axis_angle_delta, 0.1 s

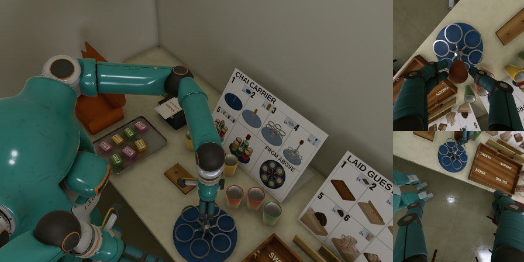R 306 -206 1109, 33 26 -91, 90 -38 22, 126, tips 0 -75 146, 12 74 147, -12 74 147. L 459 26 935, 0 -1 -100, -3 100 -1, 39, tips 0 28 146, 12 -28 147, -12 -27 147. Base. Camera 476 -507 1894, -6 64 -76, 99 11 1

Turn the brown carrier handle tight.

left position: 0.0 0.1 0.0; rotation: -0.03 0.08 -1.00 0.2; gripper: 3.1; thumb: 0.0 -0.4 0.0; index: 0.0 0.5 0.0; middle: 0.0 0.4 0.0
base: 0.0 0.0 0.0
